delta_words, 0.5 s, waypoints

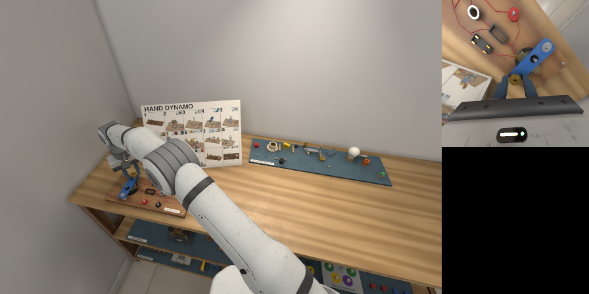R -365 666 508, 0 100 0, -82 0 -58, 31. Base. Camera 730, 0 71 71, 100 0 0

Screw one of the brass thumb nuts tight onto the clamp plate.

R right 0 tipaway 0 close 31
